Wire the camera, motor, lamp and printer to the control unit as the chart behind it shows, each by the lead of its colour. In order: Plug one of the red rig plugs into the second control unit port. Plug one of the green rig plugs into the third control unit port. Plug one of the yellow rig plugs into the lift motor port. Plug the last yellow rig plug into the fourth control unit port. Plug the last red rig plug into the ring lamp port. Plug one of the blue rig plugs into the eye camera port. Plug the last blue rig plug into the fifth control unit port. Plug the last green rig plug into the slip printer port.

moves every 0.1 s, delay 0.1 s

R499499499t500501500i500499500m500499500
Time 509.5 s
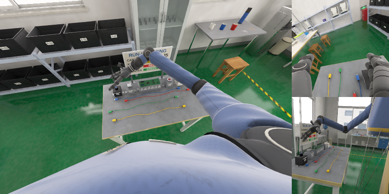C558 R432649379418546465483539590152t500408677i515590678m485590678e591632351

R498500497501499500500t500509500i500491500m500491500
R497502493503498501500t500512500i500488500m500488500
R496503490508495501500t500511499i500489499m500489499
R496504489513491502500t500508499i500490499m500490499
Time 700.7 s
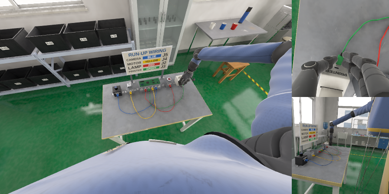C558 R598705420495600499410496457011t500481676i515515678m485514678e652561343

R498498504
R498498503
R498498503e494500506
R499497505
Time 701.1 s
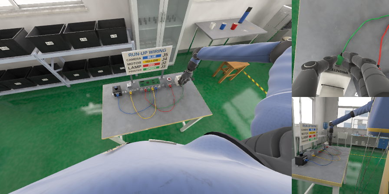C558 R598705422496600500409497458011t500481676i515515678m485514678e651561344

R499497506t500509497i500493497m500493497
R498497507t500510497i500492497m500492497
R497497508t500511496i500490496m500491496
R497497509m500490496
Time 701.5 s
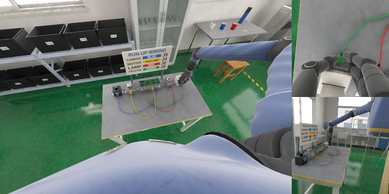C558 R598704424497600499409497458011t500482676i515516678m485515678e649561346

R497497511
R496498511
R499498499500500500500
hold
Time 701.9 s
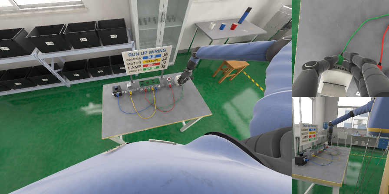C558 R597705425497600499409497459010t500483676i515516678m485515678e648561348

R499498499500499500500
hold
hold
hold
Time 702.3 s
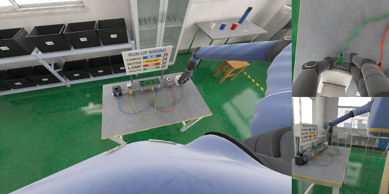C558 R598705424497600499409497458010t500482676i515515678m485515678e649561346

R499498499
hold
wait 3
R499497499500500500500t500507497i500494497m500494497
Rt500501499i500500499m500500499
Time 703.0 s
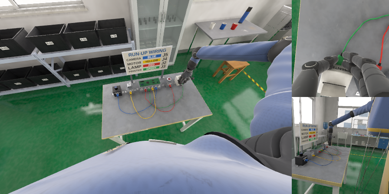C558 R598704424496600499409496458010t500482676i515515678m485515678e649561346

Rt500497500i500505500m500504500
Rt500496500i500505500m500505500
Ri500505500m500505500
Rt500497501i500502500m500502500
